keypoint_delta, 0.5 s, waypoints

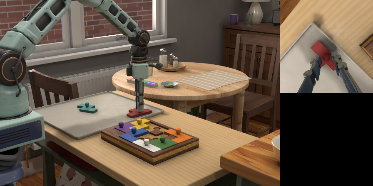R -8 531 1606, 0 100 -1, 17 -1 -99, 32. Base. Camera 578, 0 29 96, 100 1 0

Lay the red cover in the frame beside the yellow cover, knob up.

R500509500503499481496500518 B500500500
